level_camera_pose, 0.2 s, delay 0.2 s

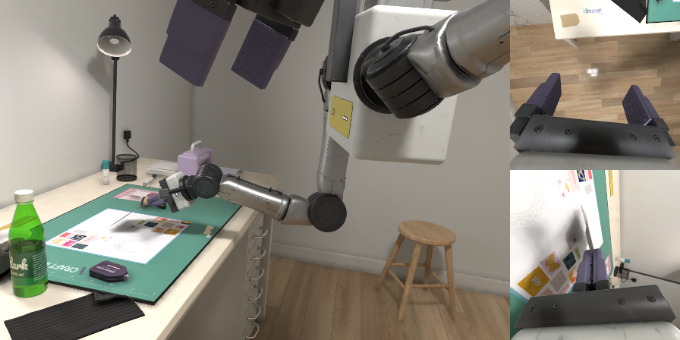R -255 380 1087, -87 45 22, -43 -89 11, 2. L -26 0 353, -38 91 17, 46 3 89, 94. Base. Camera 1235, 2 24 97, 100 -7 0
R436595522413545522457411511002 L494500338462591517546503589094 B500500500

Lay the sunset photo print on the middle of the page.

R432609516418553520449415513000
